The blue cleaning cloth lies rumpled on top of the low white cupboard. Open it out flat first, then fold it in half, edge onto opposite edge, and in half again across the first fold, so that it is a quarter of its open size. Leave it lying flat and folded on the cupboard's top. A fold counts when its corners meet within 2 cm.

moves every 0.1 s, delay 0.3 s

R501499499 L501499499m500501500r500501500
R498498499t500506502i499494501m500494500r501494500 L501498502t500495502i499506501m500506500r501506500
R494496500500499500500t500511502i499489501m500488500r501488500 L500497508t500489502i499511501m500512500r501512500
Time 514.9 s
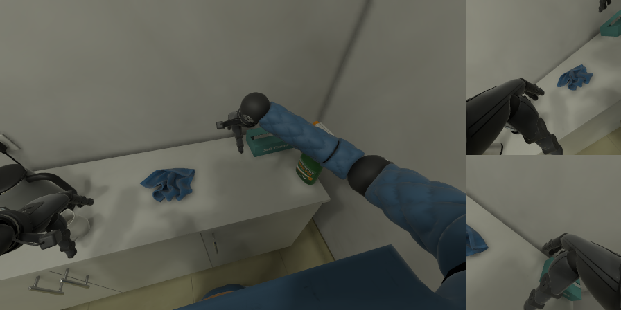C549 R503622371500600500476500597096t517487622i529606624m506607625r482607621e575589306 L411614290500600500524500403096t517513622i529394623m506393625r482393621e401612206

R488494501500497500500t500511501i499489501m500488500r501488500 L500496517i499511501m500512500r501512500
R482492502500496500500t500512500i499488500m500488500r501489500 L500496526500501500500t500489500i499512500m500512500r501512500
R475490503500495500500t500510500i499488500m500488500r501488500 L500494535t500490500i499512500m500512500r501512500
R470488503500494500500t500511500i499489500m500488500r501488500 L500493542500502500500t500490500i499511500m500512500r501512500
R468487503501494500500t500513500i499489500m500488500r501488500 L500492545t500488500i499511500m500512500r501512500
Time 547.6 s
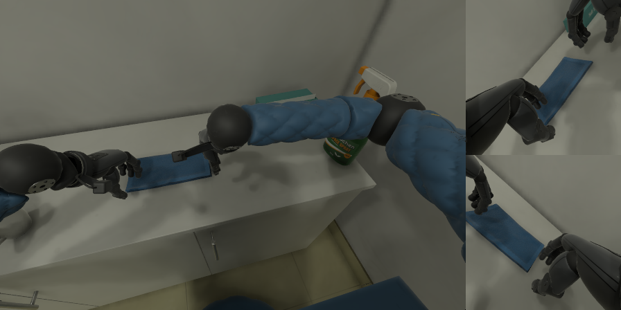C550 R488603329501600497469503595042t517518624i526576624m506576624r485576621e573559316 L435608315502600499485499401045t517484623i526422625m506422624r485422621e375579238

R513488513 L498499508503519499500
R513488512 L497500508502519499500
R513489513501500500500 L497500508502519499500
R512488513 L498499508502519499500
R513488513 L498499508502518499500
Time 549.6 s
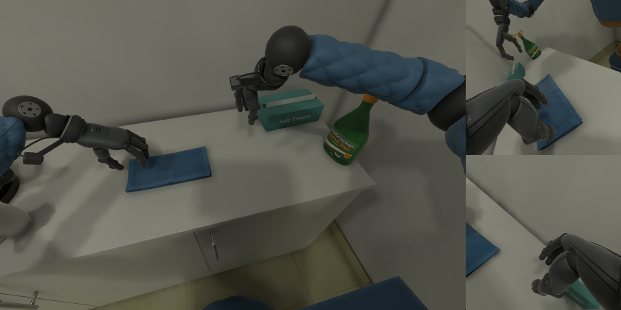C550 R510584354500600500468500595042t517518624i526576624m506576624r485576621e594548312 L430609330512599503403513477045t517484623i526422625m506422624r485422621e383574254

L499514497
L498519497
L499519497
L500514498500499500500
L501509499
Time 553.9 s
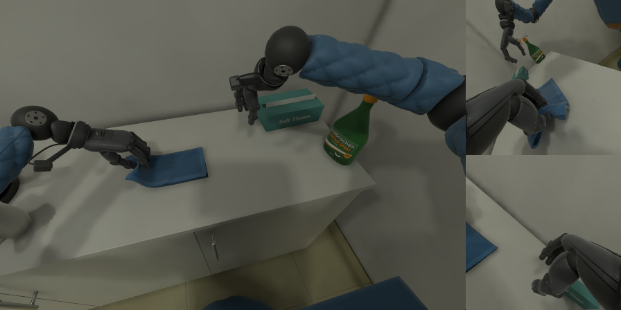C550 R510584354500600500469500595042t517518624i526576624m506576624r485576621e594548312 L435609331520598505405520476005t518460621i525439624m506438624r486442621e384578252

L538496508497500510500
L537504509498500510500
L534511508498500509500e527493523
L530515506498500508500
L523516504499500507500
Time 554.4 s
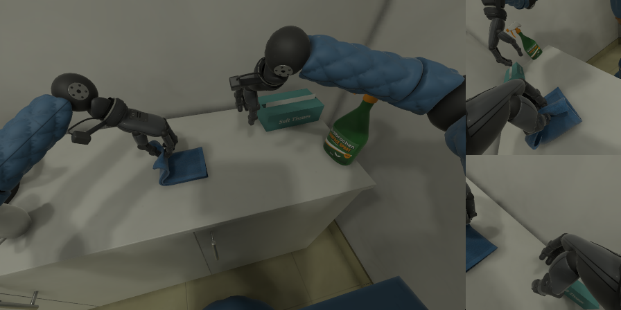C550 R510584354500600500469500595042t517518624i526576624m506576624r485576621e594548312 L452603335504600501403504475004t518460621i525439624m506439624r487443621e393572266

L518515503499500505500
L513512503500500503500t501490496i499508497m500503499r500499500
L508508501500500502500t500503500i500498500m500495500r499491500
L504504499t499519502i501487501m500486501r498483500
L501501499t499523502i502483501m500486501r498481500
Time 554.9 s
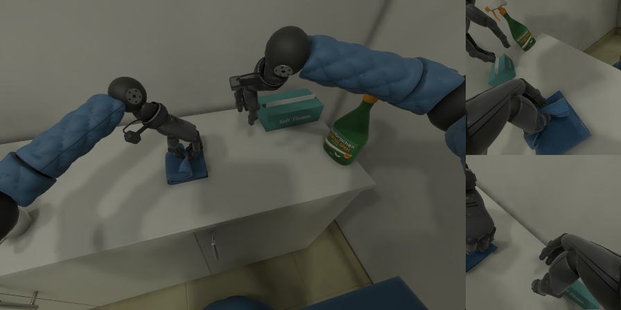C550 R510584354500600500469500595042t517518624i526576624m506576624r485576621e594548312 L466611339489599497404489475004t518460622i525440624m506439624r487443621e406571274

Lt499523501i501484500m500487500
Lt499511500i501493500m500494500
Lt500504500r500497500
hold
hold
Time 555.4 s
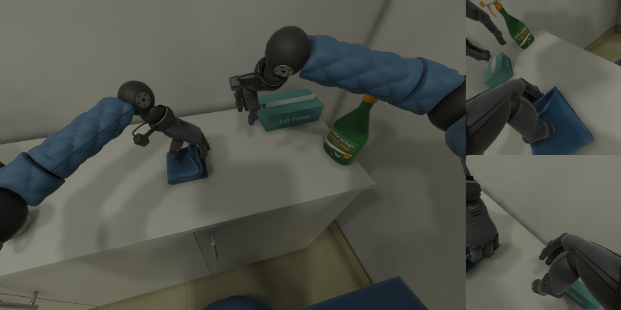C550 R510584354500600500469500595042t517518624i526576624m506576624r485576621e594548312 L468614340487599497404487475040t517481624i526424625m506425625r485424621e408571275

L499498498
hold
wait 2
L504499500
L510498502501500498500
L517498504501500496500
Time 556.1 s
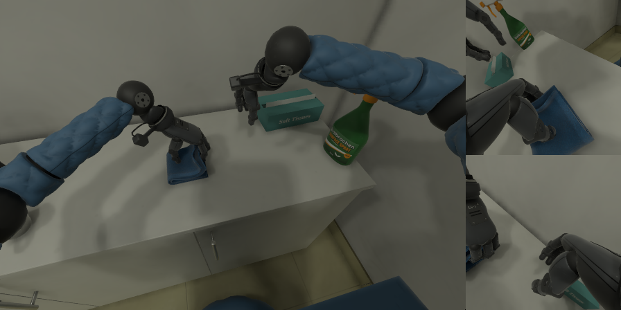C550 R510584354500600500469500595042t517518624i526576624m506576624r485576621e594548312 L468614339487599497404487475047t517485624i526422625m506422625r485422621e408571275

L523498505501500494500
L525497505502500494500
L523495505502500494500
L515489506502500495500
L502484507501500497500
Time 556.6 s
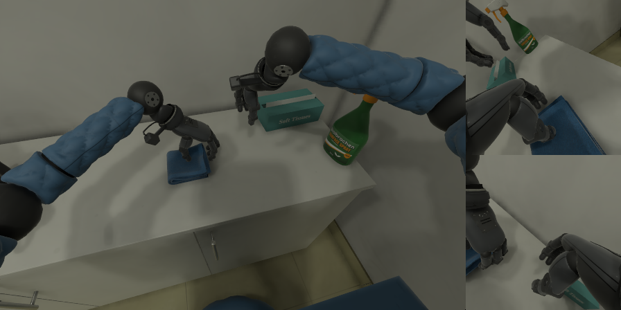C550 R510584354500600500469500595042t517518624i526576624m506576624r485576621e594548312 L475614341493600498403492475047t517485624i526422625m506422625r485422621e412572277

L484484511501500498500
L468489515
L464497515
L469505513
L480513508
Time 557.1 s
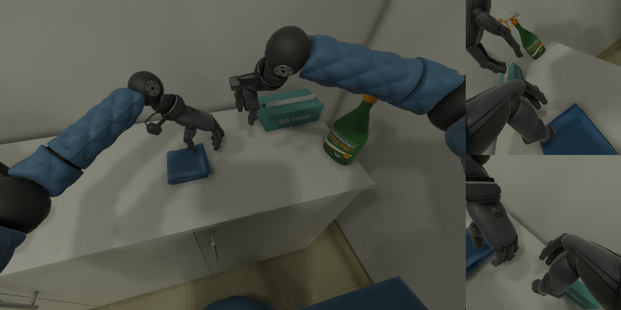C550 R510584354500600500469500595042t517518624i526576624m506576624r485576621e594548312 L477608347500600500403500475047t517485624i526422625m506422625r485422621e416571279

L491518503
L498516499
L500511498
L500505498
hold
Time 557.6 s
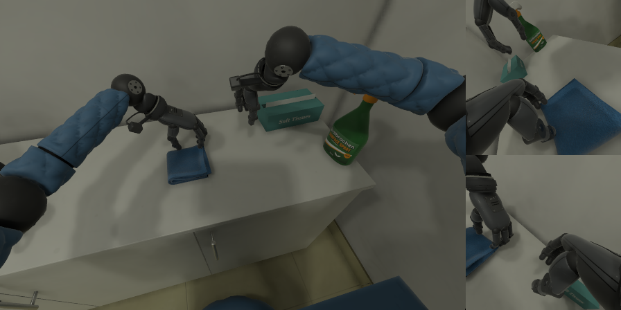C550 R510584354500600500469500595042t517518624i526576624m506576624r485576621e594548312 L466613353501600500403501475047t517485624i526422625m506422625r485422621e415570279

hold
L500491499t500499500
L499482498t500502500i500498500m500498500r500498500
L497470496500498500500t500508500i501492500m500492500r499492500e491487502
L492463492500496500500t500513500i501487500m500487500r499487500e484486500
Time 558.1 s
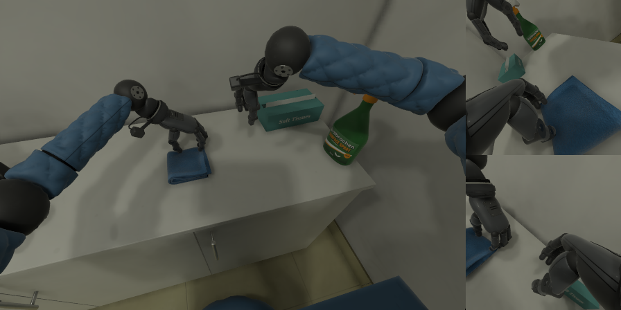C550 R510584354500600500469500595042t517518624i526576624m506576624r485576621e594548312 L466616352500600500403500475046t517485624i526422625m506422625r485422621e415571278

L485461486500492500500t500517500i502483500m500483500r498484500e474490492
L479464480500488500500t500517500i502483500m500482500r499486499
L474466476500485500500t500517498i501486499m500483500r499484499
L472469474500484499500i501491498
L473471474499484499500
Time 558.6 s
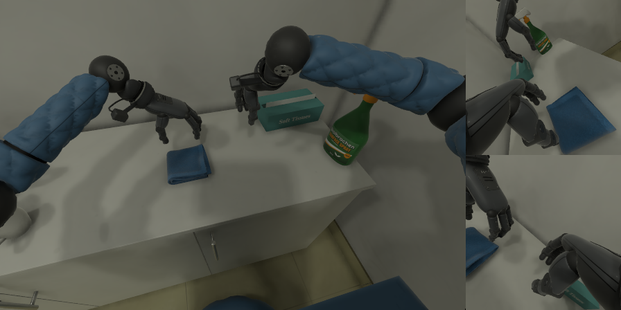C550 R510584354500600500469500595042t517518624i526576624m506576624r485576621e594548312 L463601349500600500405500468070t517496624i528409625m506410625r483409622e407566277

L476473476499485500500r500498500
L482478483499489500500
L488486489499493500500
L494493494500496500500
hold
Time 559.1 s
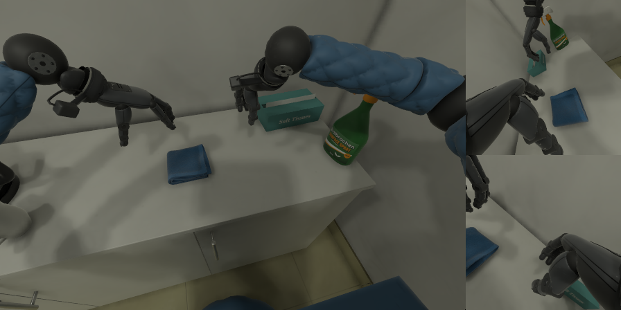C550 R510584354500600500469500595042t517518624i526576624m506576624r485576621e594548312 L447583336500600501420501440096t517513622i529397624m506393625r482393621e388563265

hold
hold
hold
hold
L501498499
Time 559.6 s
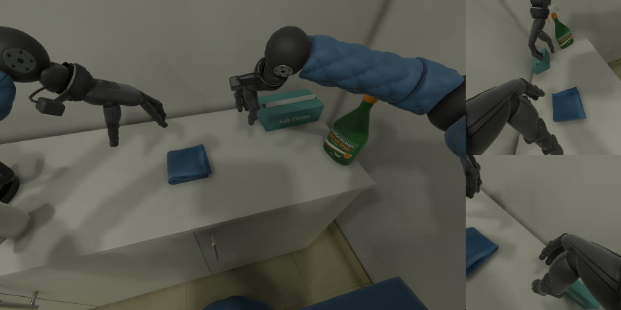C550 R510584354500600500469500595042t517518624i526576624m506576624r485576621e594548312 L445581334500600501423501436096t517513622i529397624m506393625r482393621e384562262

hold
L501499499
hold
hold
hold
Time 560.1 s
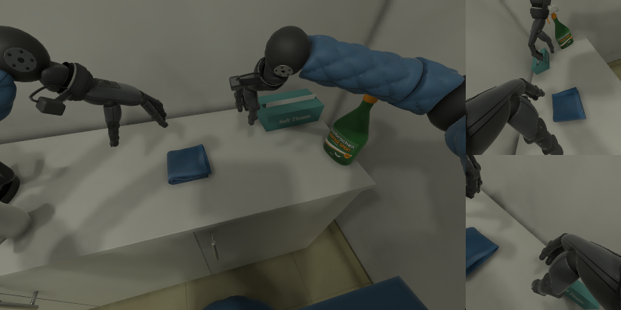C550 R510584354500600500469500595042t517518624i526576624m506576624r485576621e594548312 L445581334500600500423501437096t517513622i529397624m506393625r482393621e384562262

done
